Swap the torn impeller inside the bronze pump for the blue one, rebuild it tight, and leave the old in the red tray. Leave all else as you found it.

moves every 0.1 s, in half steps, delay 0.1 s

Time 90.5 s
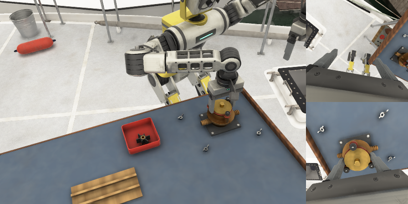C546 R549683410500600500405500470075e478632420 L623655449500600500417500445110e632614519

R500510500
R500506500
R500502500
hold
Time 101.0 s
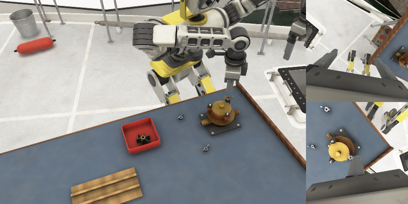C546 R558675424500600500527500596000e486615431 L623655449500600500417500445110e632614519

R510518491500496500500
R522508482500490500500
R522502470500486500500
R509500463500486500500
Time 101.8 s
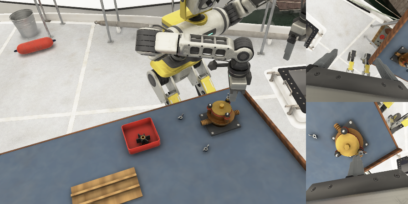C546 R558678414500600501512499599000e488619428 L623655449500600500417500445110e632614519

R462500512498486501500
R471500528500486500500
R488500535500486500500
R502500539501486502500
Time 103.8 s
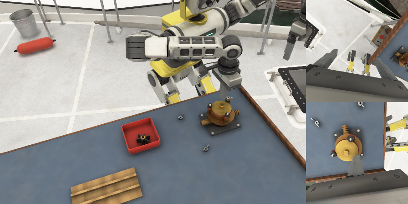C546 R552678420500600500464500593000e480622426 L623655449500600500417500445110e632614519

R533500519500486500500
R540500506500486500500e540492502
R536500488500488500500e537496498
R527500474500488500500e528504495
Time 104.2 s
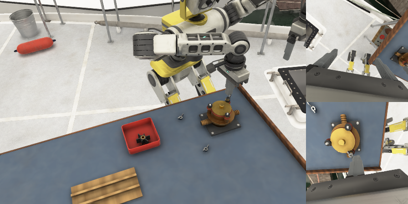C546 R559678423500600500454500589000e486621426 L623655449500600500417500445110e632614519

R515500463501486497500e514510491
R500502460500486500500
R481500466500488500500
R469500474500488500500
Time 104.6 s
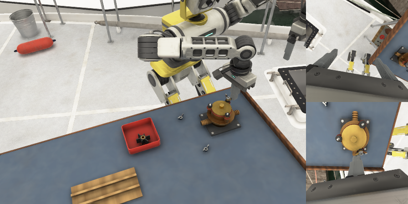C546 R560678416500600500446500584000e489622425 L623655449500600500417500445110e632614519

R462500487500486500500
R462502506500486500500
R469500523498486501500
R478500535498488501500
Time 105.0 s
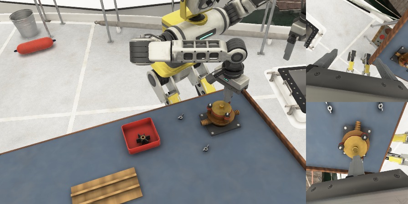C546 R553678415500600500438500578000e482624424 L623655449500600500417500445110e632614519

R494500540500488500500
R510500537503486501500
R514500525
R508500512500496500500
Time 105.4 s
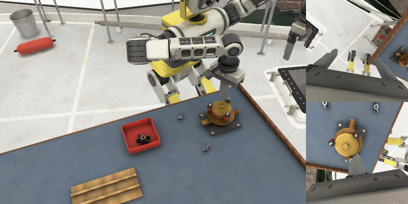C546 R552678421500600500432500573000e480624425 L623655449500600500417500445110e632614519

hold
hold
R500492500
R500482500
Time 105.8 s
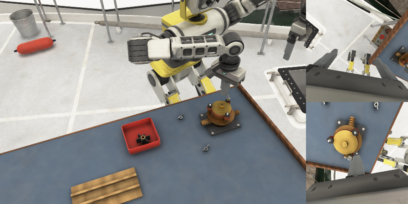C546 R553678423500600500430500572000e481624425 L623655449500600500417500445110e632614519

R500468500e501484510
R498462494e500484513
R484476465e489500504
R468494433500500500528
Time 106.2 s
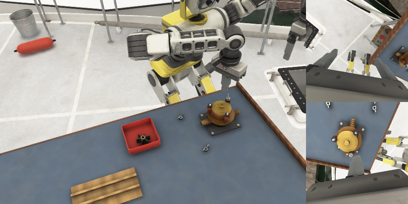C546 R553671422500600500430500572000e481621426 L623655449500600500417500445110e632614519

R451504402
R444508386
R442510378e479528488
R442518380e488524489
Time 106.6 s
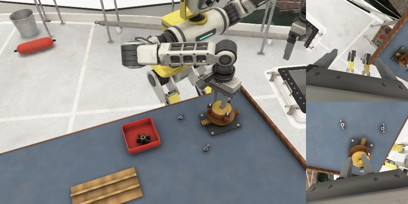C546 R542672400500600500430500572028e475627424 L623655449500600500417500445110e632614519

R449546395e494532483
R458578415e492540482
R475590447e491538484
R489584478e492532488
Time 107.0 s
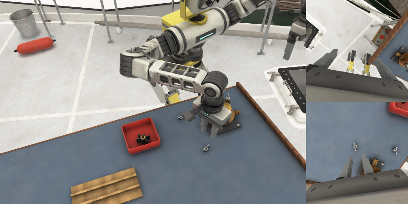C546 R532684380500600501430500572028e473634421 L623655449500600500417500445110e632614519

R498562494
R499538498
R500516500
hold
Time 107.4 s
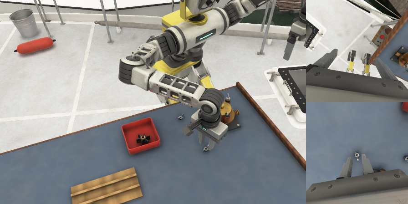C546 R531695378500600500430500572028e472639419 L623655449500600500417500445110e632614519

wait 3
R502506499
R500514500
R500524500
R500530500
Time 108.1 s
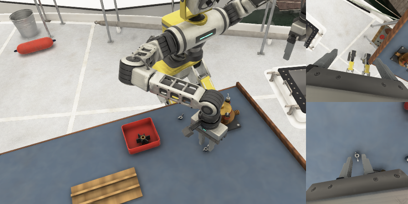C546 R531697378500600500430500572028e471640419 L623655449500600500417500445110e632614519

R500526500
R500516500
R500508500
hold
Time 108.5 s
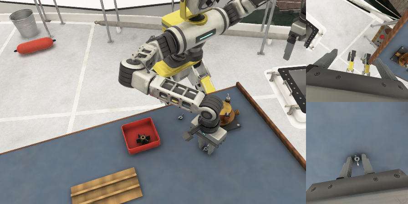C546 R531702378500600500430500572028e471642418 L623655449500600500417500445110e632614519

hold
R500500500500500500472
hold
hold
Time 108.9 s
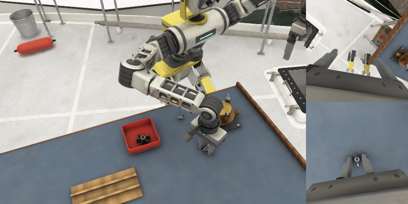C546 R531702378500600500430500572017e471642418 L623655449500600500417500445110e632614519

hold
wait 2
R500492500
R500484500
R500470500
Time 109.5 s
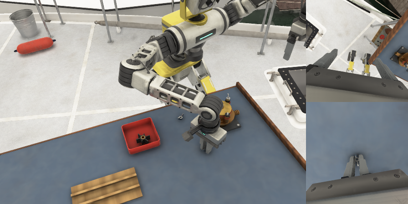C546 R531701378500600500430500572013e471642418 L623655449500600500417500445110e632614519

R500458500
R501438502
R506420504e511468509
R522404522e521454514
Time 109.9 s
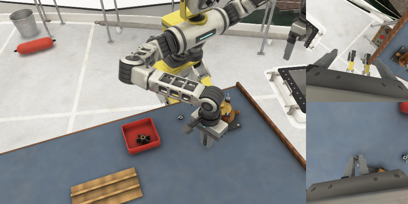C546 R531691378500600500430500572013e471639419 L623655449500600500417500445110e632614519

R545402547
R568430573
R580466585
R572496580
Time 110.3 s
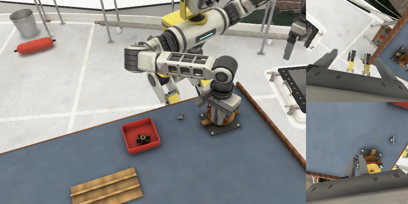C546 R542674390500600499430500572013e477630422 L623655449500600500417500445110e632614519

R556508562502500499500e531484505
R532520534
R512524511
R500518500
